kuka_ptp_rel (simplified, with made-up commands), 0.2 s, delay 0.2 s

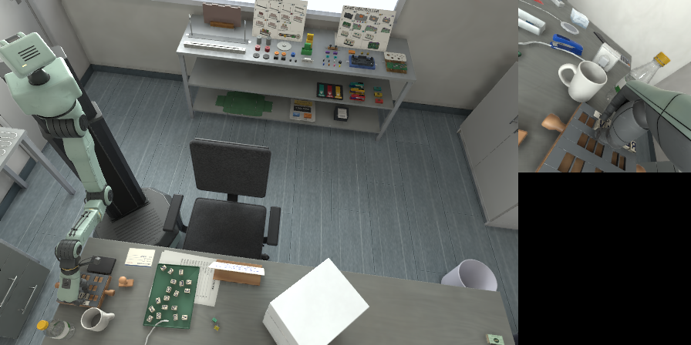R joints 31 10 111 -8 -85 11, 542 -288 60, 0 0 -100, 72 -69 0, 7, tips 19 37 149, 21 73 150, 8 54 76, -13 52 68. Torso joints 578. Base. Camera 1165 103 1500, -43 35 -84, 57 82 5

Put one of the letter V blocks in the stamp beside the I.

PTP_REL {A1 0.00, A2 -0.04, A3 -0.12, A4 -0.01, A5 0.16, A6 0.02}
GRIP(0.0)
SET_thumb({thumb_x -0.5, thumb_y -10.1, thumb_z 2.8})
SET_index({index_x -1.6, index_y 9.4, index_z 3.0})
